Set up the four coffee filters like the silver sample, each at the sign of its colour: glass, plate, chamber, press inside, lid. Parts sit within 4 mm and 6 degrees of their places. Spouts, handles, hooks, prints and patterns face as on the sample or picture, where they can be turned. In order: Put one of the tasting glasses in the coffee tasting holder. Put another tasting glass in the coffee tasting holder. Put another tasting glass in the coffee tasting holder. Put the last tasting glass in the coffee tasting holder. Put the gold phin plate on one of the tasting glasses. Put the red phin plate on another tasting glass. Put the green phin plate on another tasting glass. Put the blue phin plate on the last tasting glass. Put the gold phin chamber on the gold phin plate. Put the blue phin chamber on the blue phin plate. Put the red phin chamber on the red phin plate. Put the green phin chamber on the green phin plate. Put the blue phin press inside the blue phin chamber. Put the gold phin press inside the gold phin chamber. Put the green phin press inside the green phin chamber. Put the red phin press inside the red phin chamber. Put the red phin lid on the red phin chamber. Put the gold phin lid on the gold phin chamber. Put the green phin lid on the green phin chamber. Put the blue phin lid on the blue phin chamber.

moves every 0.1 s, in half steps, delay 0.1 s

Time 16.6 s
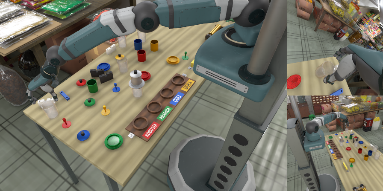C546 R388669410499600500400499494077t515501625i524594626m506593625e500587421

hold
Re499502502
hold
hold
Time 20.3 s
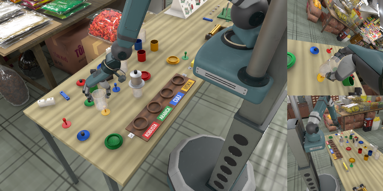C546 R453662405497600500401497487049t515513624i524577625m506578625e522530417

R609514467501488498500
R606516463501488498500
R600522461499486497500
R593528461498486499500
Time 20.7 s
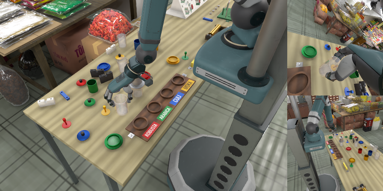C546 R475665398498600500402498479049t515513624i524577625m506578625e525527412

R574532468500488500500
R549534477500492500500
R523524487
R509512494499498497500
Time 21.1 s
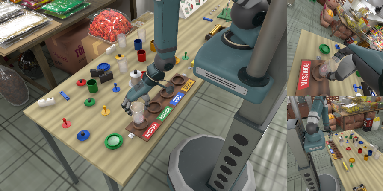C546 R489672393498600500404498471049t515513624i524577625m506578625e522532407

hold
hold
hold
R497504501
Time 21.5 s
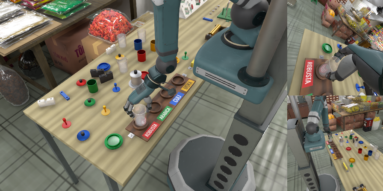C546 R489672393499600500404499471049t515513624i524577625m506578625e522532407

R497510501
R500516500
R500520500
R500518500
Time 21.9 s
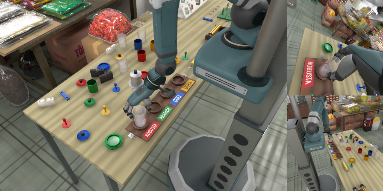C546 R489675393499600500404499471049t515513624i524577625m506578625e520535406

R499512502
R500506500499500502500
R502502501
hold
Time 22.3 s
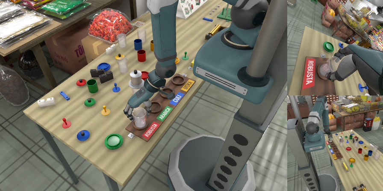C546 R489677393498600499404498471049t515513624i524577625m506578625e518537405

hold
Rt500510500i500495500m500495499
R500500500t500503500i500498500m500498500
Rt500499500i500501500m500501500
Rt500497500i500503500m500503500
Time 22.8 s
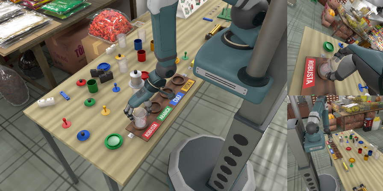C546 R489677393498600499404498471051t515512624i524577625m506578626e518537405

Rt500496500i500505500m500505500
Rt500486500i500517500m500516500
Rt500490500i500514500m500513500
Ri500509500
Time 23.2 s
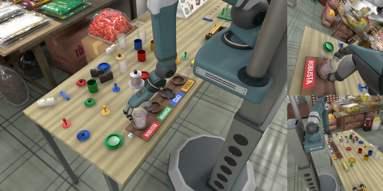C546 R489677393498600499404498471071t515503625i524589626m506589626e518537406

Rt500499500
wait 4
R500496500
R500490500
R500480500
